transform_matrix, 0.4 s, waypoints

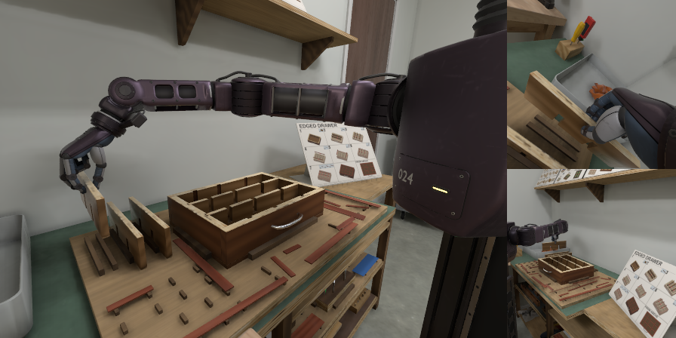R 676 -169 174, 1 0 -100, 76 65 0, 7, tips 12 29 104, 20 49 105, 5 49 105, -8 34 48, -18 34 44. Base. Camera 372 288 322, -6 -97 -25, -100 6 0
matrix: -0.647 0.762 0.006 0.676 0.762 0.647 -0.002 -0.169 -0.005 0.003 -1.000 0.174; gripper: 0.007; thumb: 0.012 0.029 0.104; index: 0.020 0.049 0.105; middle: 0.005 0.049 0.105; ring: -0.008 0.034 0.048; little: -0.018 0.034 0.044
base: 0.000 0.000 0.000

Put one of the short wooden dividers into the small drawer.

matrix: -0.647 0.762 0.006 0.671 0.762 0.647 -0.002 -0.170 -0.005 0.004 -1.000 0.176; gripper: 0.000; thumb: 0.014 0.044 0.099; index: 0.019 0.042 0.103; middle: 0.004 0.043 0.102; ring: -0.008 0.035 0.047; little: -0.018 0.035 0.043
